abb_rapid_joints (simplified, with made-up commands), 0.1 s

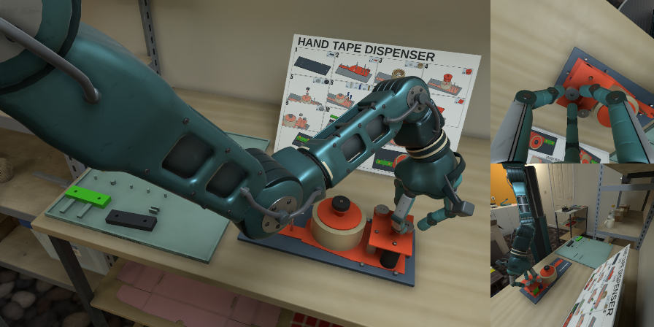R joints -13 31 76 -32 -82 -127, 587 53 99, 0 0 -100, -73 68 0, 28, tips 0 -22 152, 19 11 153, -19 11 152. Torso joints 730. Base. Camera 138 -265 614, 30 72 -63, 92 -39 -1
MoveAbsJ [-12.6,30.8,75.7,-32.4,-82.3,-127.0], v10, fine, tool0;
g_MoveTo 28.0;
Set_thumb [0.0,-22.5,152.4];
Set_index [19.3,11.1,152.7];
Set_middle [-19.2,11.1,152.1];
Set_torso [730.0];
Set_base [0.0,0.0,0.0];

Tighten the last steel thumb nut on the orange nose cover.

MoveAbsJ [-12.6,30.9,76.1,-32.4,-82.7,-127.3], v30, fine, tool0;
g_MoveTo 28.5;
Set_thumb [0.0,-21.7,152.3];
Set_index [19.2,10.9,152.7];
Set_middle [-19.8,10.9,152.1];
